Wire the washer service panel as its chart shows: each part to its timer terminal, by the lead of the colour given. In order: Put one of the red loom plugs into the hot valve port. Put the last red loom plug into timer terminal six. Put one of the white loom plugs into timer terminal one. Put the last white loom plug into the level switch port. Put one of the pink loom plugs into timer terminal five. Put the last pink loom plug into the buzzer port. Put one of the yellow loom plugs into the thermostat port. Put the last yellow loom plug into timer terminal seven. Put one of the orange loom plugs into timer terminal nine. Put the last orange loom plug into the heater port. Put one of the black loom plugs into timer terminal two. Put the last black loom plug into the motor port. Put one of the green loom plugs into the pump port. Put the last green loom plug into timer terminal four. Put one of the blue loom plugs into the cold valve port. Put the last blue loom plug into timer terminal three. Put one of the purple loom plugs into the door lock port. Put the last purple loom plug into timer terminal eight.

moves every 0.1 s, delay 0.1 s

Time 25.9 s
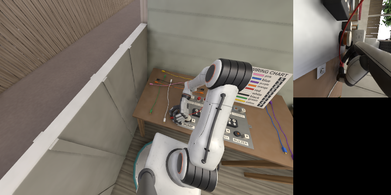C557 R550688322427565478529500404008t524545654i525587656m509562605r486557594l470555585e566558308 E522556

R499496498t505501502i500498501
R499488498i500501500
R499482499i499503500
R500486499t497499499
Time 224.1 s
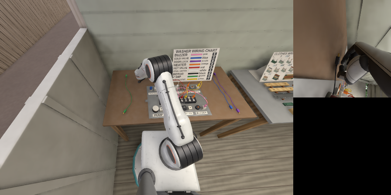C557 R543685423579559482522500598000t525553654i526580657m509561605r486557594l470555585e514571331 E500556

R500478500506505504500t499484502i498516499
R500485500512509507500i499511500
R500489500516513509500t500494500
R501490499519516511500
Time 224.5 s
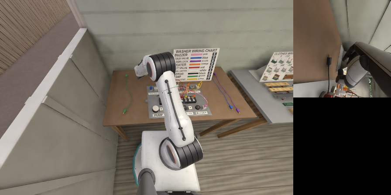C557 R542677424573567483531490595020t524537656i524596656m509561605r486557594l470555585e515566328 E500556

R501492499520516512500
R501493499520516511500
R501493499519517511500
R500494498520517511500
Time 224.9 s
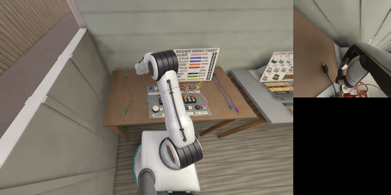C557 R541675424556583490557471577021t524537655i524596657m509561605r486557594l470555585e517562326 E500556

R500494498520517510500
R499495498519517510500
R499496498520517510500
R499497497520517509500
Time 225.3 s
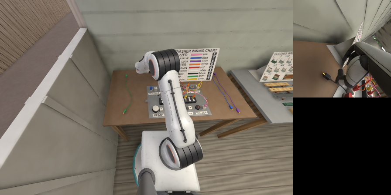C557 R540673425542591502577463553021t524537655i524596657m509561605r486557594l470555585e517561325 E500556

R498499497520517509500
R497499498520517509500
R497501498520517508500
R497502498520517508500
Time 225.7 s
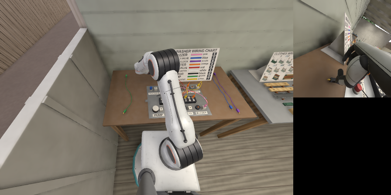C557 R538673425531592525593465514021t524537655i524596657m509561605r486557594l470555585e517560324 E500556

R497503498520517508500
R496504498519517508500
R495507499516515506500
R495511500513511504500
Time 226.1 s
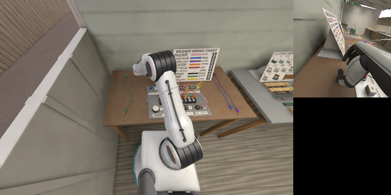C557 R536674426529585544595477480021t524537655i524596657m509561605r486557594l470555585e515562325 E500556

R497517500507506503500
R500518499
R501511499
R501503499500500500500
